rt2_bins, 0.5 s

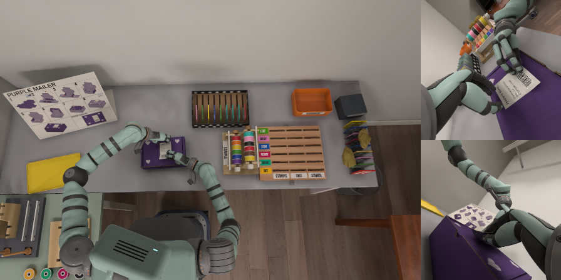R 462 -13 892, 29 75 -59, 42 46 79, 0, tips 13 36 104, 18 44 105, 3 45 105. L 534 15 904, 0 0 -100, -15 99 0, 26, tips 13 -20 105, 18 -59 105, 4 -58 105. Base. Camera 168 -221 2206, 27 0 -96, -3 -100 -1

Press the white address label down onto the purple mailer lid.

0 128 128 126 126 129 128 255 127 121 130 129 134 130 127 132 129 122 123 109 128 128 128 171 128 128 128 128 128 128 128 128 128 128 128 128
